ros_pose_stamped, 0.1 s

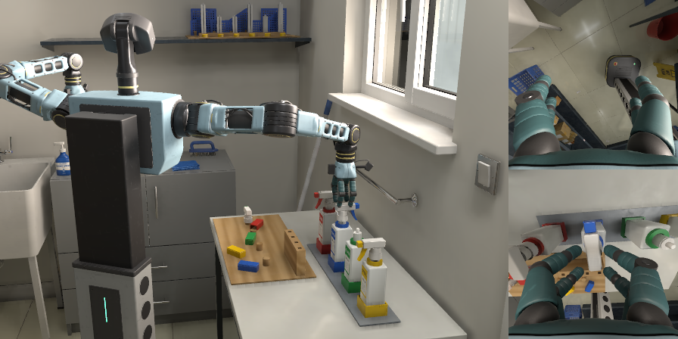R 249 -643 246, 0 0 -100, -91 -42 0, 29, tips 19 -23 130, 19 22 131, -19 23 131, -19 -23 131. L 341 410 436, 0 0 -100, 0 -100 0, 112, tips 19 66 131, 19 -66 131, -19 -66 131, -19 66 131. Base. Camera -1424 -888 840, 91 30 -28, 31 -95 0
right_pose: {position: {x: 0.2492, y: -0.6425, z: 0.2460}, orientation: {x: -0.842, y: 0.540, z: 0.003, w: 0.001}}
right_gripper: {position: 0.0291}
right_thumb: {thumb_x: 0.0185, thumb_y: -0.0232, thumb_z: 0.1304}
right_index: {index_x: 0.0186, index_y: 0.0222, index_z: 0.1309}
right_middle: {middle_x: -0.0186, middle_y: 0.0231, middle_z: 0.1306}
right_ring: {ring_x: -0.0186, ring_y: -0.0226, ring_z: 0.1308}
left_pose: {position: {x: 0.3409, y: 0.4096, z: 0.4358}, orientation: {x: 1.000, y: 0.000, z: -0.001, w: 0.000}}
left_gripper: {position: 0.1117}
left_thumb: {thumb_x: 0.0186, thumb_y: 0.0661, thumb_z: 0.1310}
left_index: {index_x: 0.0186, index_y: -0.0662, index_z: 0.1310}
left_middle: {middle_x: -0.0186, middle_y: -0.0661, middle_z: 0.1310}
left_ring: {ring_x: -0.0186, ring_y: 0.0661, ring_z: 0.1310}
base: {forward: 0.0000, left: 0.0000, turn_left: 0.000}

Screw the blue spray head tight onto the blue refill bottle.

right_pose: {position: {x: 0.2496, y: -0.6427, z: 0.2328}, orientation: {x: -0.868, y: 0.497, z: 0.004, w: 0.001}}
right_gripper: {position: 0.0231}
right_thumb: {thumb_x: 0.0185, thumb_y: -0.0203, thumb_z: 0.1304}
right_index: {index_x: 0.0186, index_y: 0.0175, index_z: 0.1309}
right_middle: {middle_x: -0.0186, middle_y: 0.0193, middle_z: 0.1306}
right_ring: {ring_x: -0.0186, ring_y: -0.0186, ring_z: 0.1308}
left_pose: {position: {x: 0.3410, y: 0.4095, z: 0.4359}, orientation: {x: 1.000, y: 0.000, z: 0.000, w: 0.000}}
